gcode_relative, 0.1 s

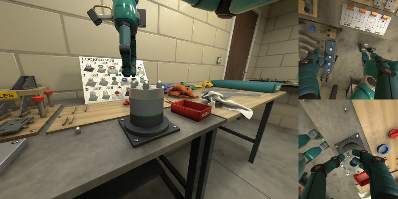R 418 -193 1026, 1 0 -100, 83 -56 0, 17, tips 0 -18 145, 12 17 146, -12 17 147. L 338 402 1263, 0 0 -100, 0 -100 0, 126, tips 0 75 145, 12 -74 147, -12 -74 147. Base. Head -40 15. Camera 174 -60 1020, 74 -62 -26, -64 -77 0

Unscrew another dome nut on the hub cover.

T1 G91 G1 X-1.5 Y-1.7 Z-0.8 A-0.1 B-0.2 C-1.0 S17.2
